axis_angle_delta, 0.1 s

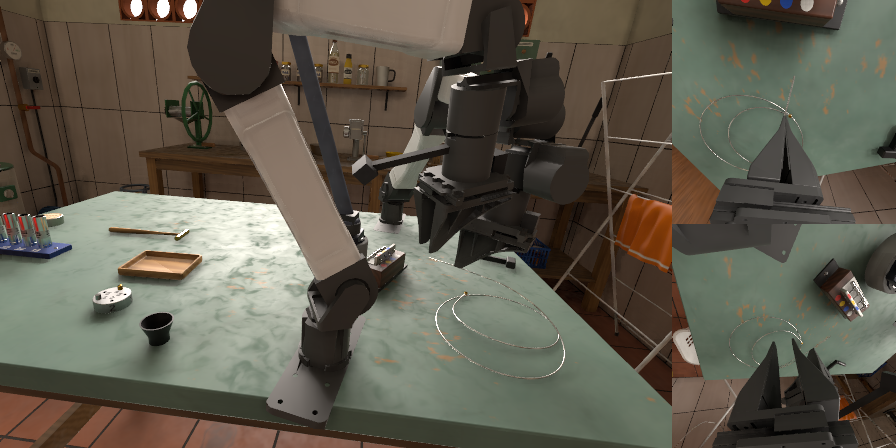R 169 -199 141, 5 25 -97, -60 78 17, 21. L 226 -74 66, -8 -4 -100, 36 93 -7, 0. Camera 163 -642 301, -26 91 -32, 95 29 6

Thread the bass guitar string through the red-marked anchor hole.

right position: -1.2 1.6 -0.1; rotation: -0.18 -0.42 0.89 20.8
left position: -1.0 -0.3 0.1; rotation: 0.02 0.81 0.59 1.1
